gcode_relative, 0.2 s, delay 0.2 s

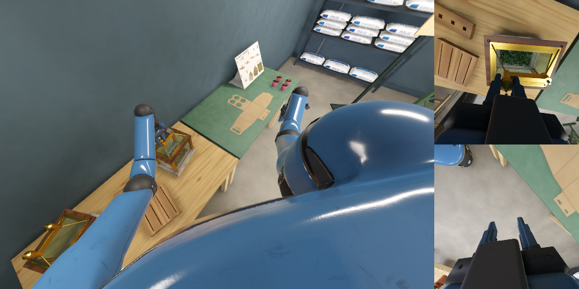R 442 -690 245, 0 0 -100, 98 -20 0, 46. L 633 34 283, 0 0 -100, 51 -86 0, 26. Base. Camera 91 -32 957, 48 -25 -84, -46 -89 0

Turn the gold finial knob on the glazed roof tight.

T2 G91 G1 X0.0 Y0.0 Z0.0 A-0.1 B0.0 C-24.6 S0.0
